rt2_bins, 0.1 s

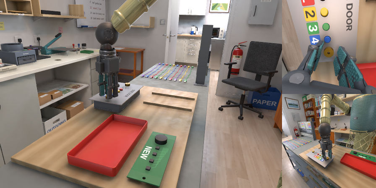R 806 152 94, 0 0 -100, -100 7 0, 37. Camera 235 671 367, 57 -74 -34, -78 -62 3

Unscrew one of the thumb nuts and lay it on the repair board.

0 128 128 127 128 128 126 170
